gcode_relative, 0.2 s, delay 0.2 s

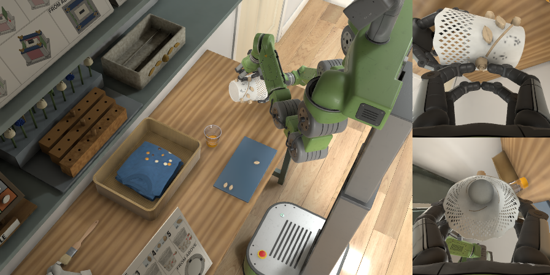R 437 -246 161, 57 81 14, -33 38 -86, 112, tips 18 -65 147, 18 64 147, -18 64 147, -18 -62 147. L 483 -216 232, 28 -20 -94, 58 82 -1, 18, tips 18 17 131, 18 -17 131, -18 -8 130, -18 8 130. Base. Camera -22 1138 1606, 28 -55 -78, -87 -49 3

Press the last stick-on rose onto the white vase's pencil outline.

T1 G91 G1 X0.0 Y0.0 Z0.0 A0.0 B0.0 C0.0 S97.0
T2 G91 G1 X4.5 Y2.3 Z8.5 A0.0 B0.0 C0.0 S30.9
T2 M100 (thumb) 0.0 -0.9 0.0
T2 M100 (index) 0.0 1.9 -1.0
T2 M100 (middle) 0.0 -1.7 0.8
